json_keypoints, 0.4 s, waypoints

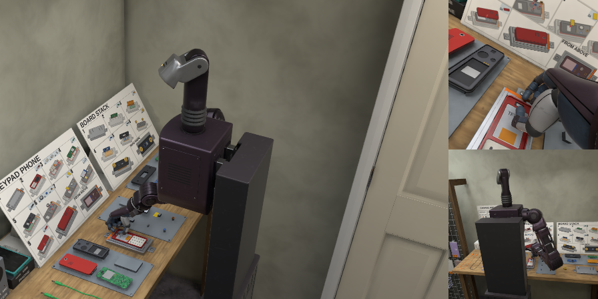R 333 -76 871, -1 26 -96, 100 -4 -2, 6, tips 15 26 90, 15 53 91, 5 37 61, -8 34 54, -18 33 48. Base. Camera -373 1086 2077, 25 -81 -53, -93 -34 9
{"arm": {"points": [334.8, -108.2, 986.3, 320.5, -75.9, 870.9, 346.3, -77.0, 870.3], "thumb": [14.6, 26.2, 90.4], "index": [14.9, 52.6, 91.5], "middle": [5.3, 36.7, 61.1], "ring": [-8.3, 34.1, 54.2], "little": [-18.5, 33.1, 48.1]}, "base": [0.0, 0.0, 0.000]}

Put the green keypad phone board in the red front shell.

{"arm": {"points": [335.2, -107.6, 993.9, 310.9, -75.3, 878.7, 355.5, -76.2, 877.6], "thumb": [13.5, 12.0, 91.9], "index": [12.9, 67.7, 92.0], "middle": [5.3, 36.8, 61.3], "ring": [-8.4, 34.2, 55.0], "little": [-17.9, 33.1, 49.3]}}
